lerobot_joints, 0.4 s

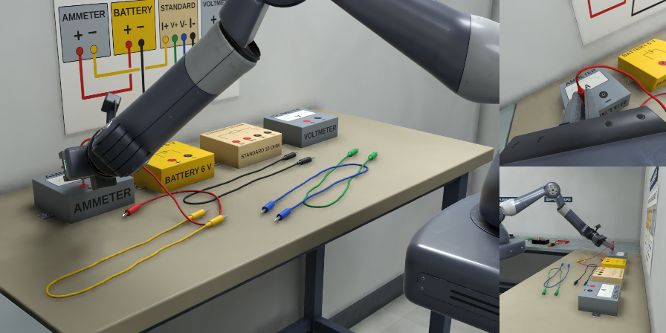R joints -31 71 62 -98 43 -53, 734 228 84, 86 -28 -43, -31 -95 0, 10. Torso joints 528. Camera -202 862 472, 63 -71 -33, -75 -66 1
{"j1.pos": -31.0, "j2.pos": 70.9, "j3.pos": 61.8, "j4.pos": -97.7, "j5.pos": 43.4, "j6.pos": -53.2, "grip.pos": 9, "t1.pos": 527.5}

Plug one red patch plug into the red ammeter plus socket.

{"j1.pos": -30.9, "j2.pos": 71.6, "j3.pos": 61.4, "j4.pos": -98.0, "j5.pos": 43.3, "j6.pos": -52.8, "grip.pos": 0, "t1.pos": 527.4}
